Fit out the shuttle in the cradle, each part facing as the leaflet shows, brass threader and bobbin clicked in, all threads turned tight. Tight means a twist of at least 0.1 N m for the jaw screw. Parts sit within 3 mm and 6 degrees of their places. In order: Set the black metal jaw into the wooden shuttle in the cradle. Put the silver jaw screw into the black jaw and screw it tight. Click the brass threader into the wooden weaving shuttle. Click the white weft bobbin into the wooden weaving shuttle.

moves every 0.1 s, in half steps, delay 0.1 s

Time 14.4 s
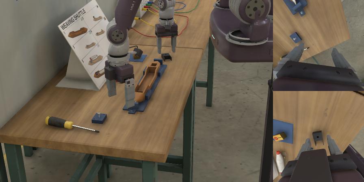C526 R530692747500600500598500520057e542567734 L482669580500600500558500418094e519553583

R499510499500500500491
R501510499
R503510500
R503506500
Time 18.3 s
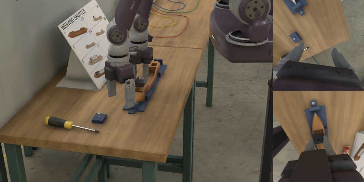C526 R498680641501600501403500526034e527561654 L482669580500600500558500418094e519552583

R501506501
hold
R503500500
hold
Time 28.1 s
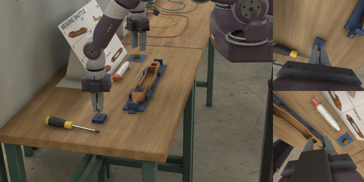C526 R498669701500600500437500577041e529550695 L461688603499600500600501491010e507579597

L530432527500482500500
L553440549501468499500
L573462569500456497500
L586484581500448497500
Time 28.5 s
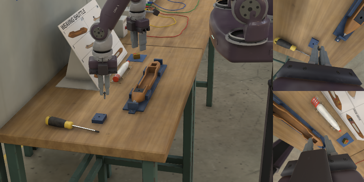C526 R498669701500600500437500577041e529550695 L469674610498600500600502509010e513565601

L590496585501444499500
L590498585501444499500
L586500581501446499500
L576504571501452499500
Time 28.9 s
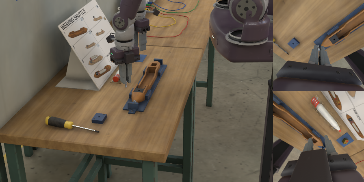C526 R498669701500600500437500577041e529550695 L488673629499600500588501548010e521557614

L559514552501464499500
L536524532501478499500
L519526513501490499500
L509518503
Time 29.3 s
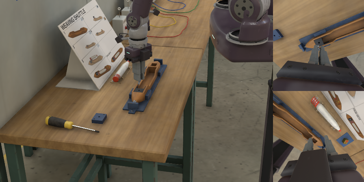C526 R498669701500600500437500577041e529550695 L498677640500600500574500567010e526558623

L503512500
L501508499
hold
L501500499
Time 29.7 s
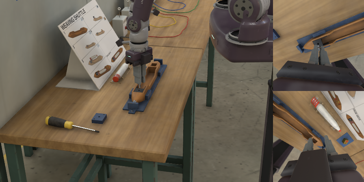C526 R498669701500600500437500577041e529550695 L498680640500600500574500567010e525560624

hold
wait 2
L501498499500498500500
hold
hold
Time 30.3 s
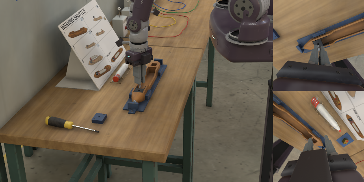C526 R498669701500600500437500577041e529550695 L498680640500600500573500568010e525561624

hold
L500500500
L497502500
L499504499
L500504497
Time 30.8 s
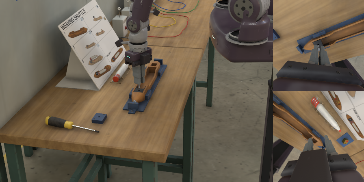C526 R498669701500600500437500577041e529550695 L498681640500600500573500568010e524561624

L501504499
L501506499
L501506499
L501504499
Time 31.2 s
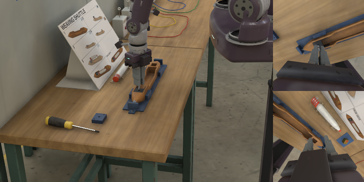C526 R498669701500600500437500577041e529550695 L498682640500600500573500568010e524562625

L501506499
L503508497
L503508497
L501508499
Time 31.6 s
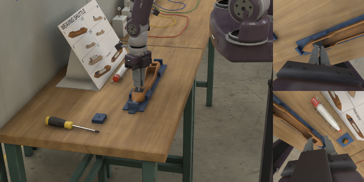C526 R498669701500600500437500577041e529550695 L498684640500600500573500568010e523564625

L501508499
L501508499
L501508499
L501506499
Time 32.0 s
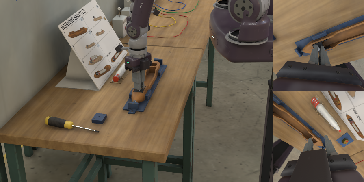C526 R498669701500600500437500577041e529550695 L497686640500600500573500568010e523566625

L501504499
L501502499
hold
hold
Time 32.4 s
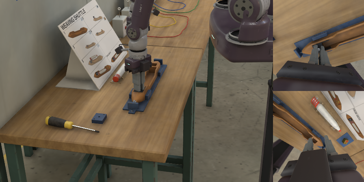C526 R498669701500600500437500577041e529550695 L497688640500600500573500568010e522567625

hold
L503498500499550501500
L503498500500600500500
L501498499500614500500
L501498499500614500500
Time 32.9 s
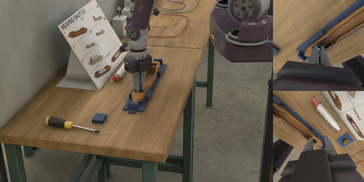C526 R498669701500600500437500577041e529550695 L497688640500600500593500536010e522567626

L501498499500614500500
L501498499500614500500
L503498497501616499500
L503498497501616499500
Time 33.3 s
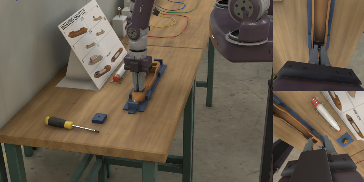C526 R498669701500600500437500577041e529550695 L497688640499600500588501452010e522567626

L503498497500614500500
L501498499500614500500
L503500497500616500500
L503500497500616500500
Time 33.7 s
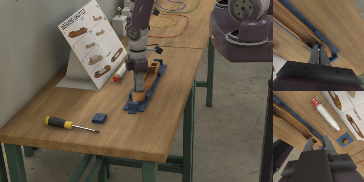C526 R498669701500600500437500577041e529550695 L497688640500600500518501402010e522567625

L503500497499616501500
L503500497499616501500
L503500497499616499500
L503500497499616499500
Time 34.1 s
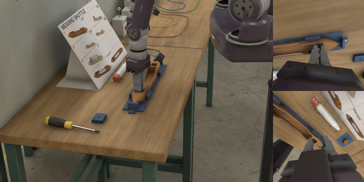C526 R498669701500600500437500577041e529550695 L497688641499600501435500424010e523567625

Re501502499 L503500497500614500500e493498504
L503500497500614500500
L501500496500616500500
L501500496500616500500
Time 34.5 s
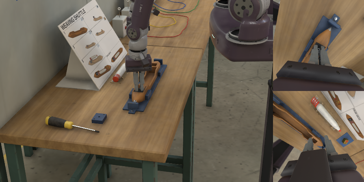C526 R498669701500600500437500577041e529550695 L497688641500600500400500502010e522567626

L501500496500616500500
L501500499500614500500
L501500499500614500500
L501500499500616500500
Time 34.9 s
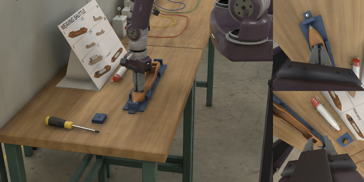C526 R498669701500600500437500577041e529550695 L498688640500600500438500579010e522567626

L501500499501616501500
L501500499501606501500
L501500499500566500500
hold
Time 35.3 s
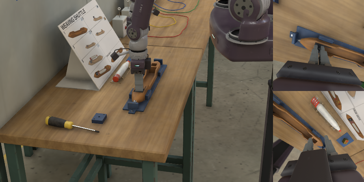C526 R498669701500600500437500577041e529550695 L498688640500600500519500598010e522567626

hold
hold
L500500500501452501510
L500500500501402501508
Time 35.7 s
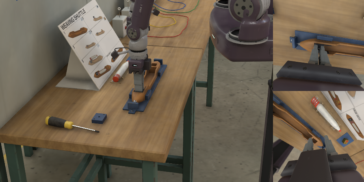C526 R498669701500600500437500577041e529550695 L498688640500600500529500596010e522567626

L500500500500382500500
L501498499500382500500
L503498497500382500500
L503498497500382500500
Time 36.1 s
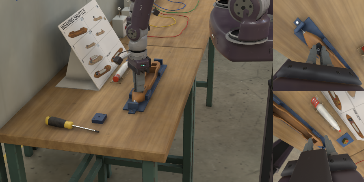C526 R498669701500600500437500577041e529550695 L497688640500600500451500587018e522567626

L501498499500384500500
L501498499500384500500
L501498499500384500500
L501498499500384500500
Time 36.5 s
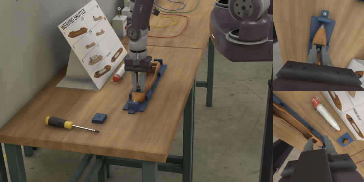C526 R498669701500600500437500577041e529550695 L497688640500600500401500515018e522567626

L501498499500382500500
L501498499500382500500
L501498499500384500500
L501498499500384500500
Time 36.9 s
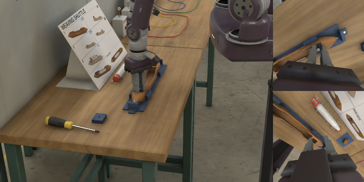C526 R498669701500600500437500577041e529550695 L497688640500600500426500432018e522567625

L501498499500382500500
L503498500501382501500
L503498500501384501500
L503498497500384500500
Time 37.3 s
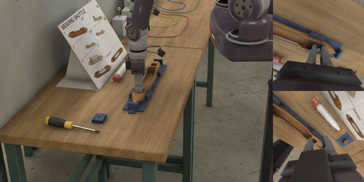C526 R498669701500600500437500577041e529550695 L497688640500600500507500400018e522567625

L503498497500384500500
L501500499500382500500
L501500499500382500500
L503498497500384500500
